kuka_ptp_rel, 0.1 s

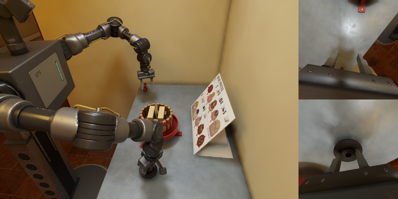R joints 91 16 -130 77 -47 22 -163, 545 -174 37, -18 16 -97, -67 -74 0, 43. L joints 104 50 -124 98 -61 9 -120, 520 389 146, 2 -10 -100, -98 -22 0, 56. Torso joints 747. Base. Camera 619 -685 783, -7 82 -57, 100 4 -7

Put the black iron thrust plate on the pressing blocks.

R: PTP_REL {A1 1.93, A2 -0.41, A3 1.41, A4 1.20, A5 -1.49, A6 0.71, A7 2.63}
R: GRIP(33.0)
L: PTP_REL {A1 -0.03, A2 1.49, A3 -0.65, A4 -1.38, A5 -0.34, A6 -0.13, A7 -1.35}
SET_torso({t1 -1.8})
